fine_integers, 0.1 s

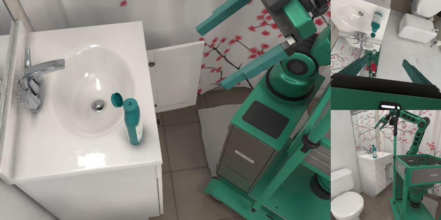R 364 421 1344, 48 64 -60, -80 60 0, 128. Camera 192 806 1821, 31 -41 -86, -80 -60 0
36374,42136,134432,-10089,20265,5017,12800

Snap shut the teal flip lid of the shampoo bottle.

36382,42092,134461,-10089,20265,5017,12800
